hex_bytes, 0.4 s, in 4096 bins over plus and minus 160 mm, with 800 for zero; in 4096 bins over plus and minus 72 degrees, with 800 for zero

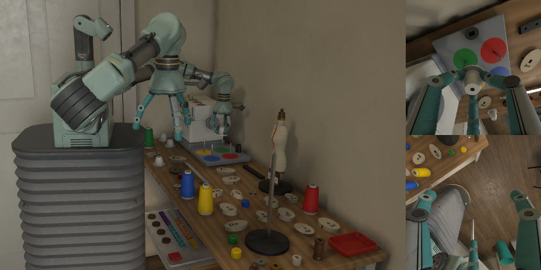R -83 296 1028, 0 100 0, -60 0 -80, 142, tips 0 -82 147, 71 41 147, -71 41 147. L 108 563 1910, 0 100 -1, 55 0 -83, 30, tips 0 21 146, 21 -13 146, -20 -12 146. Base. Camera 696, 1 29 96, 100 -3 0

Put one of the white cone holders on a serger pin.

80080080080080080000080080080080080080080080080084A7A98137FE7FA7D9E59800800800800800800800800800800800800
